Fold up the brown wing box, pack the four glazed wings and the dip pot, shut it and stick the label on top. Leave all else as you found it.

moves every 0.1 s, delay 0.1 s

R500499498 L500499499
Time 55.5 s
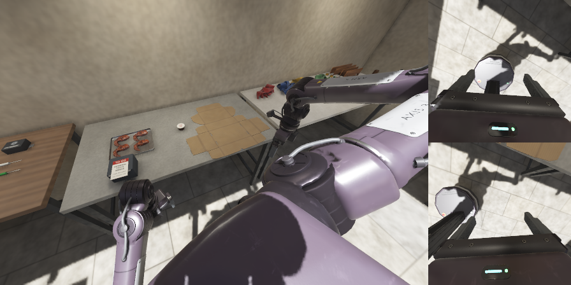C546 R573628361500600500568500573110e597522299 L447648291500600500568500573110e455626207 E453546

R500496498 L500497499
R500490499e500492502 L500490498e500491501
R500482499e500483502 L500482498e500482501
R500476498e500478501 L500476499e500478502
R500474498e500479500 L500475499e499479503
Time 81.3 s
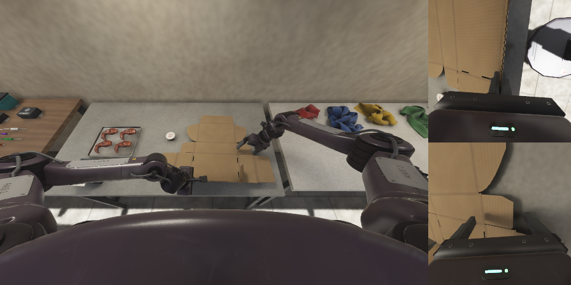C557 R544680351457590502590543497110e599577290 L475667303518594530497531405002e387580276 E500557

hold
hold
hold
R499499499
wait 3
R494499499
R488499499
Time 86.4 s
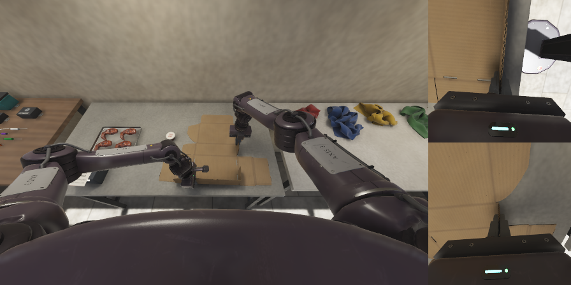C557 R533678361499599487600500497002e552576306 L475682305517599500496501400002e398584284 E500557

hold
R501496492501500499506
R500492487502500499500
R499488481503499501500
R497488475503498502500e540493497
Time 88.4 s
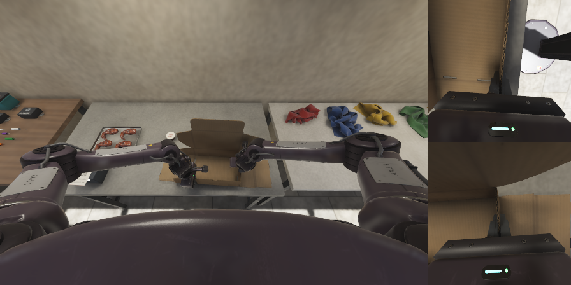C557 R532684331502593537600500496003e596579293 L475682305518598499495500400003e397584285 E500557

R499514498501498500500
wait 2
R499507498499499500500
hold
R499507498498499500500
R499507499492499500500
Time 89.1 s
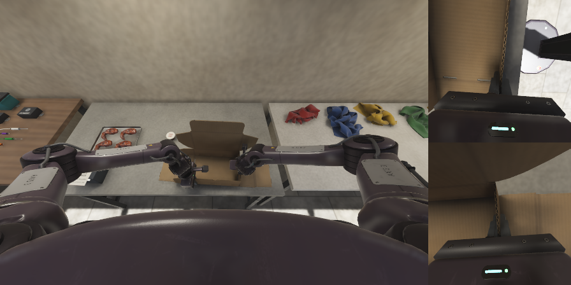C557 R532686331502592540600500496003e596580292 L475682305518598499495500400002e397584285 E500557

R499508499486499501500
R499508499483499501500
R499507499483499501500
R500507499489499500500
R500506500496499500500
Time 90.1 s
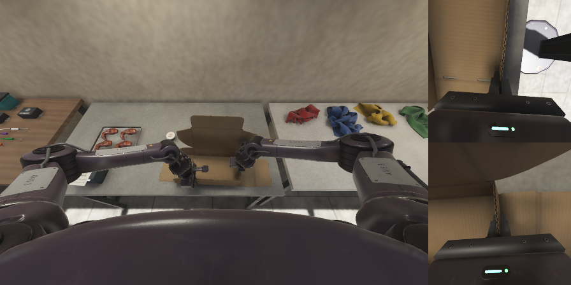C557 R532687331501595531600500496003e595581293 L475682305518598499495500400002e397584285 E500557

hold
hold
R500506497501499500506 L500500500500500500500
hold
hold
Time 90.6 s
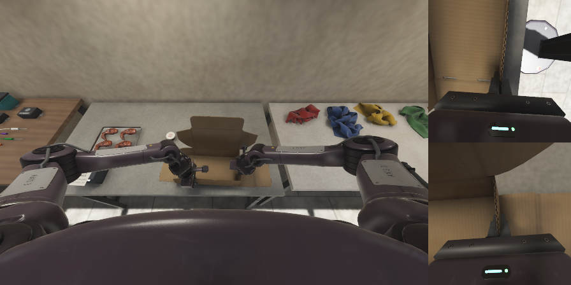C557 R532686331501592539600500497003e596581291 L475682305518598499495500400002e397584284 E500557

hold
L500499499
hold
hold
hold
R500506497501500500490 L500500499500500500517
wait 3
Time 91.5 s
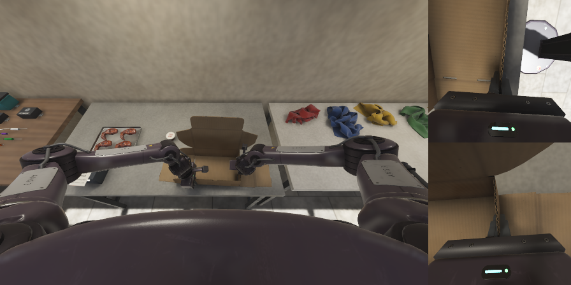C557 R532686331501592539600500497003e597581291 L475682304518598499495500400009e397584284 E500557

L500500500500500500538
L495499500501499501500
L487497501502499503526
R500507497 L479493500503500504500
R500509497 L472489500503501504500
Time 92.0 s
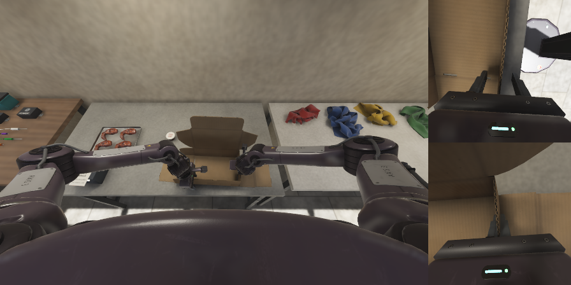C557 R532686331501592539600500497002e596581291 L472681305516599500496501400060e396583283 E500557

R500510497 L465490500502501504500
L459494500501501502493
L455498499
L454500499500500500482
L461500491
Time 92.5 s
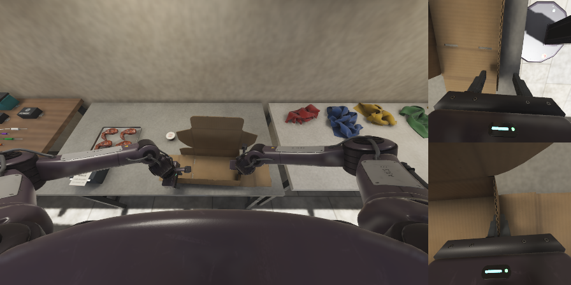C557 R532687331501592539600500497002e596581291 L452677305511599503494504400059e384575274 E500557

L473500479500500500486
L486501470
L496501465
L509501472e498499495
L523501486500500501509e507508512
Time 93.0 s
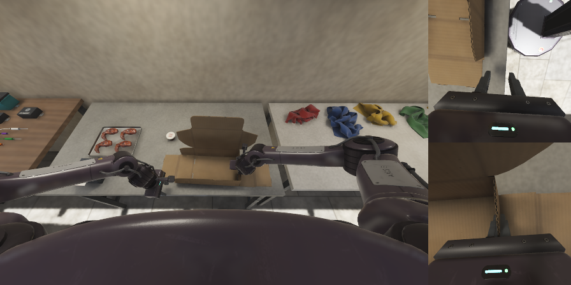C557 R532687332501592539600500497002e597581291 L440678293511599504494504400040e375569261 E500557

L528499502e513513521
L525499512499500500521
L517499522
L509499528500500500500
L509498528
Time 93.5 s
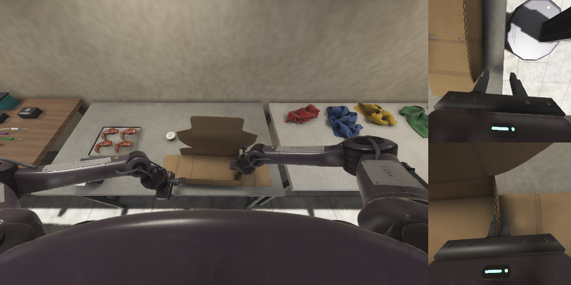C557 R532686331501592539600500497002e596581291 L451678295511599503494504400053e381574270 E500557

L516498525
L524498521
L528499517500500500476
L530499512
L531499508500500500460
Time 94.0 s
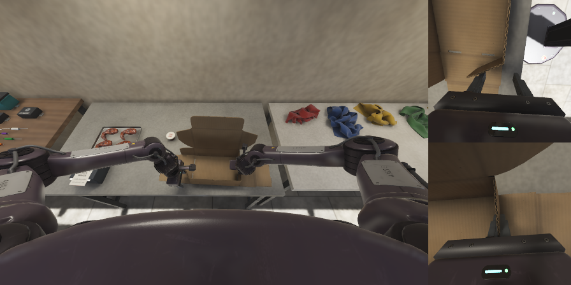C557 R532686331501592540600500497002e597581291 L461677307511599503494503400061e390579280 E500557

L531499501501500500460e523507518
L530500494501500500474
L527499491
L521500490
R499510496 L510501491
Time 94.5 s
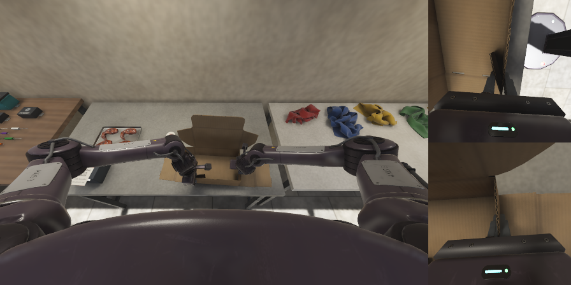C557 R532686332502592539600500496002e597581291 L476677307510599504495504400017e401583288 E500557

L502500494
L500494497
L500487498499500500505
L500478500
L500471501500500500507
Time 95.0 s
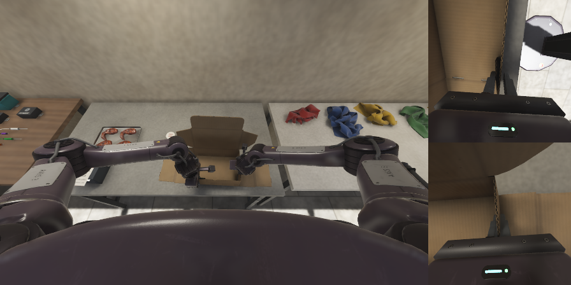C557 R532686331501592540600500497002e597581291 L479674305511599503495504400017e402583289 E500557

L500472501
L499479501
L499488500
L500495500
hold
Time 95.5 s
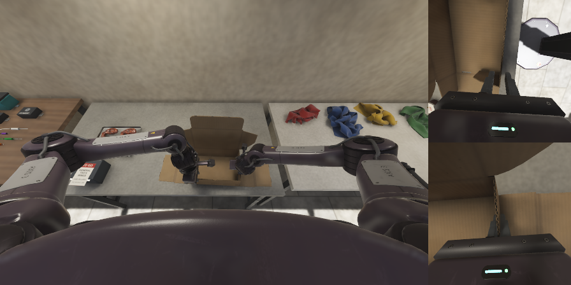C557 R532686331501592540600500497002e596581291 L479662305511599503495504400024e400579290 E500557

hold
hold
hold
hold
hold
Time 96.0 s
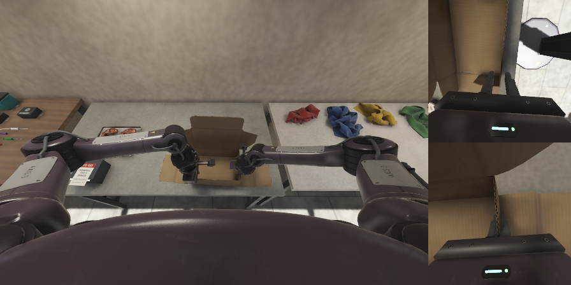C557 R532686331501592540600500497002e596581291 L479662305511599503495504400024e401579291 E500557

L500500500
L501500501
hold
L500499500
hold
L500500499500500500495
L495498501498496499500
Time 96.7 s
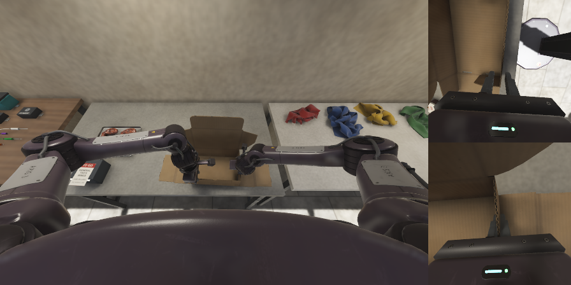C557 R532686331501592540600500497002e596581291 L479662306511599503495504400024e401579291 E500557

L487495504495489496487
L478492507491481494500
L471490510489475492496
L468489512488473491500
L468489512487472491495e474486476
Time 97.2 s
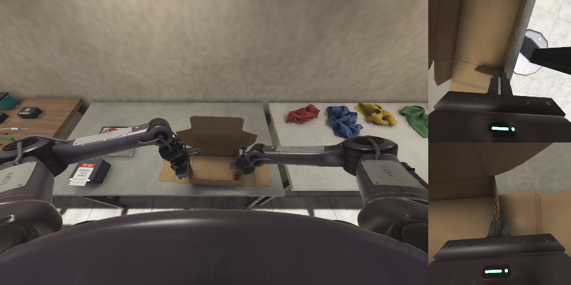C557 R532686331501592540600500497002e596581291 L470659309519598495521491403004e391576283 E500557

L471494516487472491500e481489480
L475502522487472491500e490496487
L479513528487472491500
L483522535487472491500
L484527538487473491500
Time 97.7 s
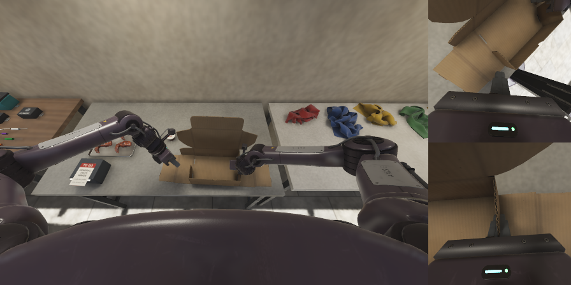C557 R532687331501592540600500497002e597581291 L455659320541590488563462433000e383572274 E500557

L485527538487472492500
L485526539488472492500
L485526539488473491500
L493522538490479491500
R501510496501499500500 L507516534494488491500
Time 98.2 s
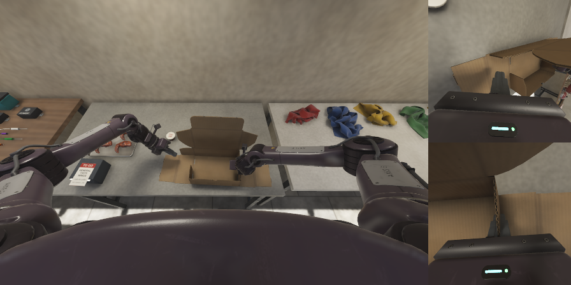C557 R532687331501592540600500497002e597581291 L446673341562579493577438484000e393582281 E500557

L520509525498494493500e540506529
L527506510500498496500
L523505492501500502500
L509503478502500509500
L500500474504499513500
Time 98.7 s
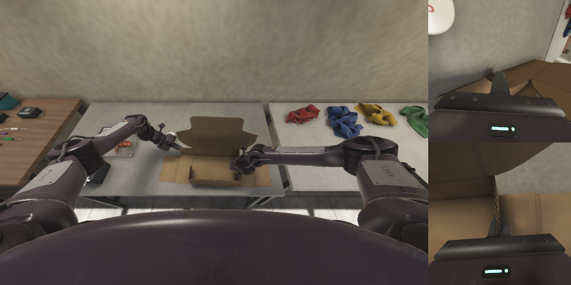C557 R531686331501592540600500497002e596581290 L455679350570572496572430496000e406587289 E500557

L501499477506499516500
L505499480508499517500
L509499482509499517500
L511500484508498516500
L513500485508498516500
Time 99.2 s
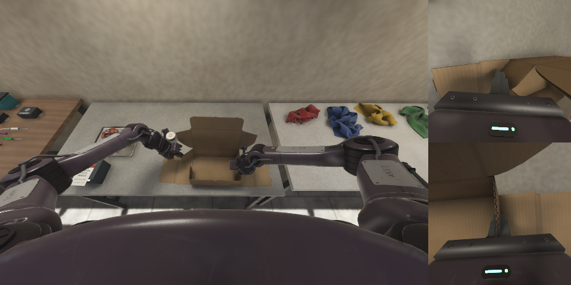C557 R532686331501592540600500497002e597581291 L457679339546589508589455491000e391586275 E500557

L514500487509498517500
L516500489509497516500
L517500492509496516500
L518500494509495516500
L523500497510496513500
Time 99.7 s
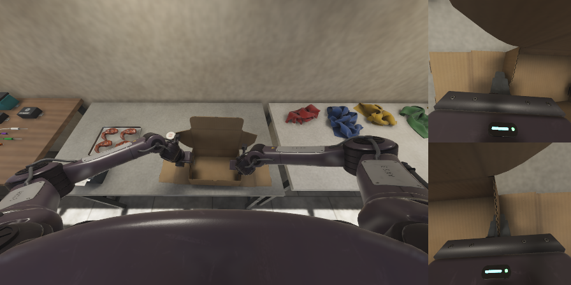C557 R532686331501592540600500497002e597581291 L465679333516596525599486492000e393589275 E500557

L529499502513498507500
L532499508513499503500e519508510
L531499515510499501500e522505514
L526499519507500500500
L517500518
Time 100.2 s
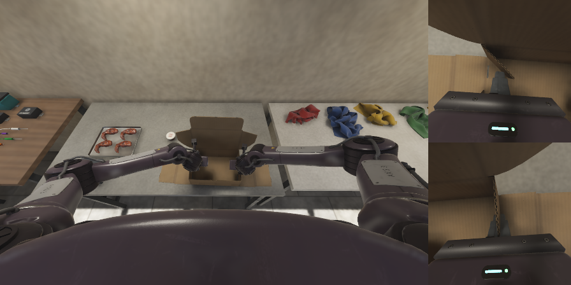C557 R532687331501592540600500497002e597581291 L480679336502589545600500495000e405595281 E500557

L508500512
L503499506
hold
hold
hold
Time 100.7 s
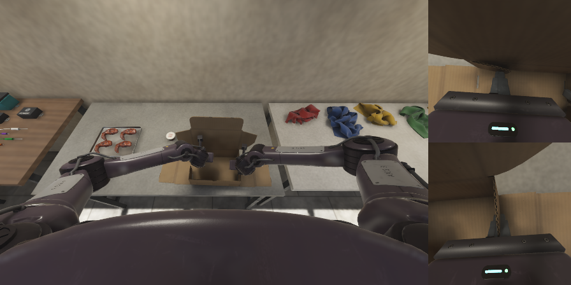C557 R531687331501592540600500497002e596581291 L484679341502588547600500495000e409596284 E500557

L500488493
L500475486
L499463480e492502492
L497458476500501500513e492504491
L487463476499510502500e482495489
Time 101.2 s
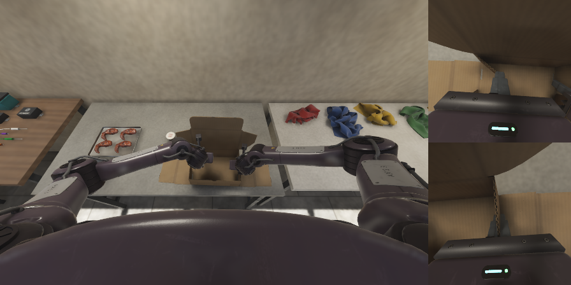C557 R531686331501592540600500497002e596581291 L484667334503588547600500495000e406596281 E500557

L476472477498520503531e467481487
L468482479497526504500
L464490480496530504531
L463493480496532504500
L463493481496532504519
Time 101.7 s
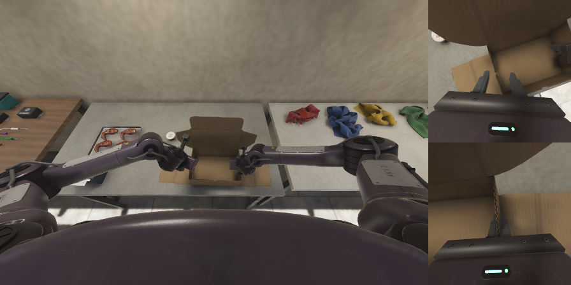C557 R532686331501592540600500497002e597581291 L469655323517591539588504453048e388585272 E500557

L463494482496531504500
L461497484496531504506
L457506489497531504500
L453514494497530504500
L452519498497528503500
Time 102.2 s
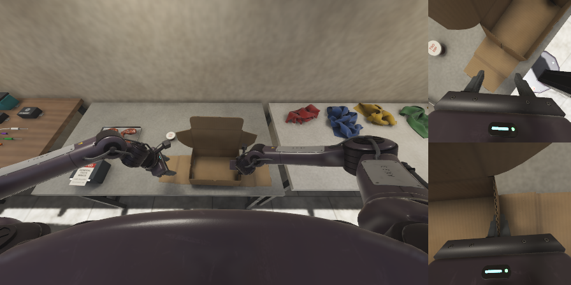C557 R532686331501592540600500497002e597581291 L446655315527594519546505411068e373568257 E500557

R502509497 L453522500497526503500
R502507497 L455524500497524503500
R502504497 L459524501498522503500
R502502497501500502500 L471528500499517501500
R501500497501500504500 L485531499499510498500
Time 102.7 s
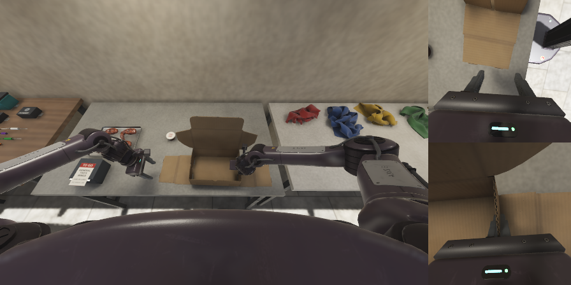C557 R532686331501592540600500497002e597581290 L422668314528596501502501400068e373566254 E500557

R501500497502500505500 L495533498500505497500e508514512
R501500497502500506500 L500531499500501497500e508513511
R501501498501500505500 L502525499500500497500
R501501499501500504500 L502517499500500498500
L501509499
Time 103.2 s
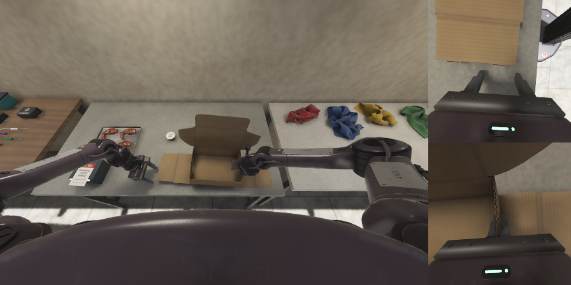C557 R532686330493592540600508497002e601579288 L419685314534594498495500400068e376573259 E500557

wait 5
L501499499
hold
L501499499
hold
L501499499
L502499499
L507499499
L513499498
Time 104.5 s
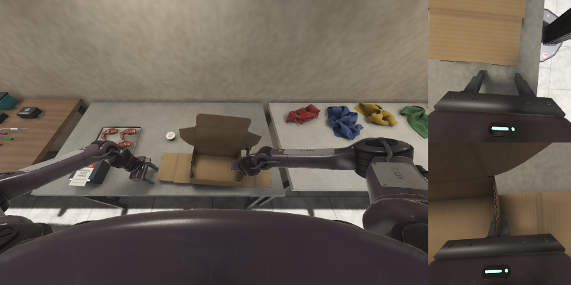C557 R532686330493591540600509497002e601579288 L419686314534594498495500400068e376574259 E500557

L519497498
L521494498501501500500
R500502499502500499500 L517488498503504499500
R499503499502500498500 L514483498506510497500
R497506499502499497500 L515484500510519495500
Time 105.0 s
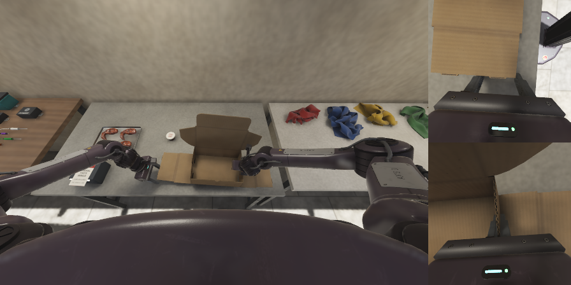C557 R533686330494592539600508497002e601579288 L427683314533594500494502400068e376574259 E500557

R497508499501499497500 L515488500514525494500
R498509499501499498500 L515493501516527494500
R498510499501499499500 L516496502517527493500
L516498503518526493500
R499510499501500500500 L515499503518526493500
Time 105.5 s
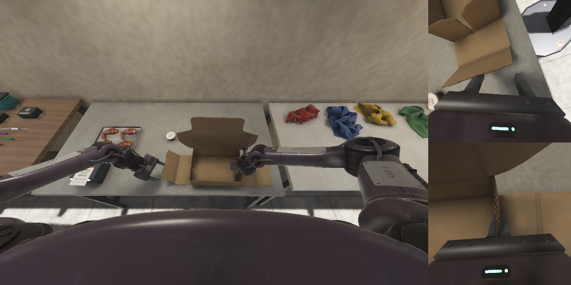C557 R532687331501592540600500497002e597581291 L433677316545589508456530415068e374571257 E500557

L517498504518525492500
L517498505519524492500
L517497505520524492500
L518496505521524492500
L520494505522523492500
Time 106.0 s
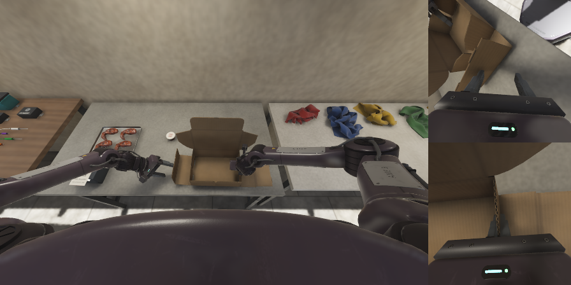C557 R532686331501592540600500497002e597581291 L441676319562578514433561458068e375572257 E500557

L522493505522521492500
L524491506522520492500
L527488506521519491500
L529486504517515491500
L531485502512511491500e506504510
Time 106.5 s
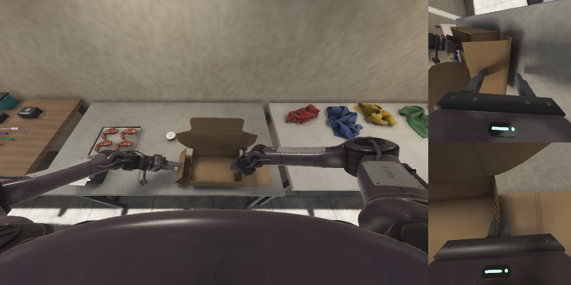C557 R532686331501592540600500497002e597581291 L453672323578560515438577513068e377576260 E500557

L530486500507506494500
L528488500
L526493499500500502500
L523498499500498506495
L517503498500496514500
